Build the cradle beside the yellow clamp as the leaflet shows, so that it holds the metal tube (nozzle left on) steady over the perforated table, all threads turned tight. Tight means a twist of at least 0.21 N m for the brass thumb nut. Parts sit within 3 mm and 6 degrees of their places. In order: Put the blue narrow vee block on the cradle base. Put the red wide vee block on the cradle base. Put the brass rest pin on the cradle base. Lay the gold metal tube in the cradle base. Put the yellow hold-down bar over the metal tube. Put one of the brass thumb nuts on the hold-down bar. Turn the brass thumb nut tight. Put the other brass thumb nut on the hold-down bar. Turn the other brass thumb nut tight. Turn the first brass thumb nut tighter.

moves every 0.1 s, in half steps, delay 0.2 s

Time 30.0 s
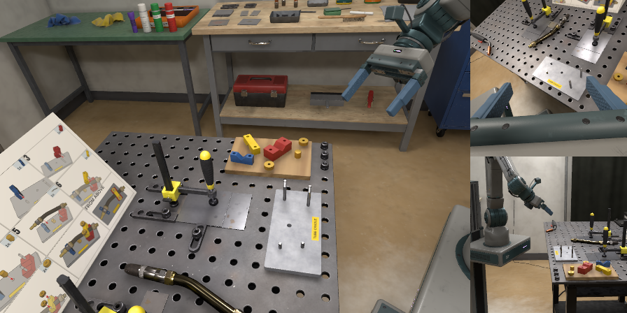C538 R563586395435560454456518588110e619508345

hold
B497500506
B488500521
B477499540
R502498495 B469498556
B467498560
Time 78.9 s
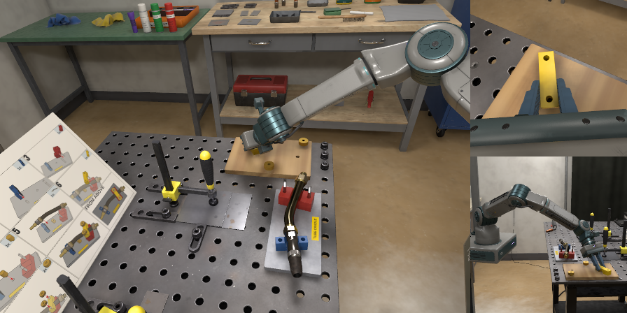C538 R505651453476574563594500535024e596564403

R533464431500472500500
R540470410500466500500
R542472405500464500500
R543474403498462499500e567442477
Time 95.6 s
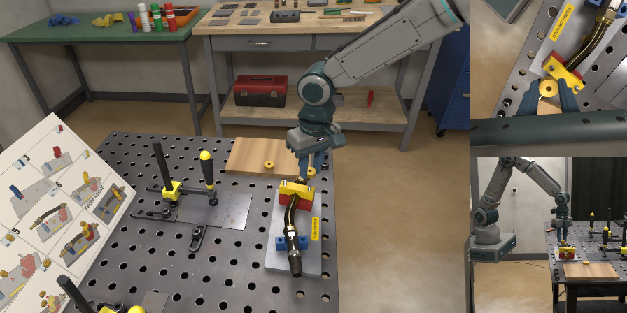C538 R538630393500600500409500458028e600520358

R499516493
R499508497500498500500
hold
hold
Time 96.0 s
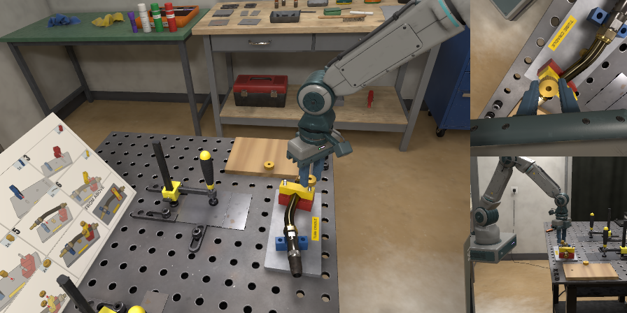C538 R538633390500600500414500449028e600520357

hold
R502502501
R503508499
R503512499
R500512500
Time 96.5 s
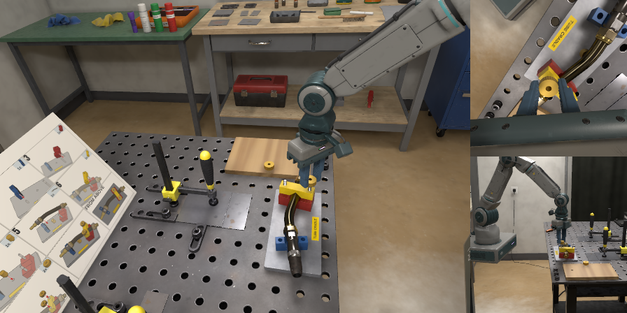C538 R538634390500600500414500449028e600520357

R500510500
R500512500
R500512500
R500510500
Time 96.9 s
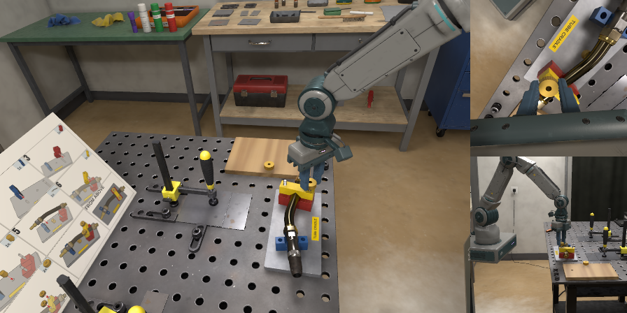C538 R538636390500600500414500449028e599521358

R501506498
hold
hold
R501506498498524499500
R500506500498566499500
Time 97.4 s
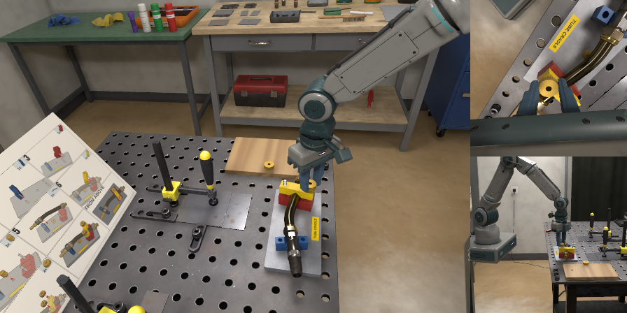C538 R538637390500600500414500449028e598521358

R500506500498598499500
R500506500499612502500e486500483
R500506500499614502500
R499506497499614502500
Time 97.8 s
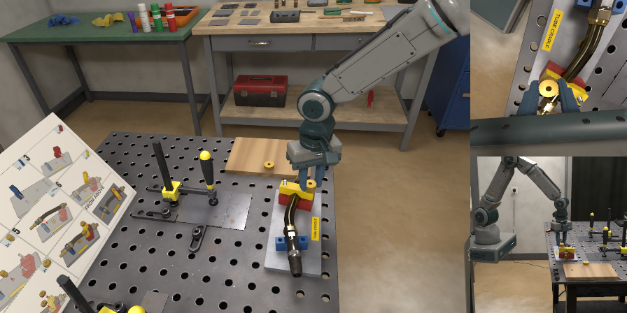C538 R538637390500600500401500486028e597521356

R499506497497614501500
R499506497497614501500
R499506497498614499500
R500506500498614499500
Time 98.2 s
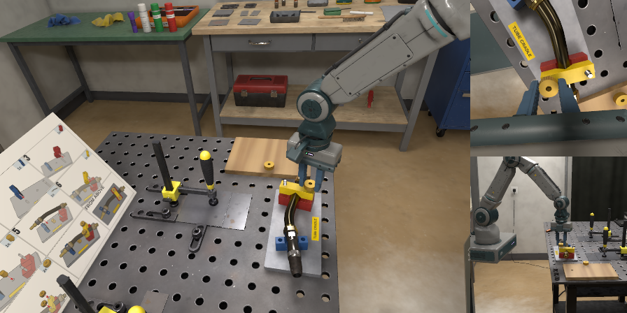C538 R538637390500600500422500562028e594521352

R501506498498614499500
R499506497500614500500e484504482
R499506497500614500500
R499508497497614501500e468510464
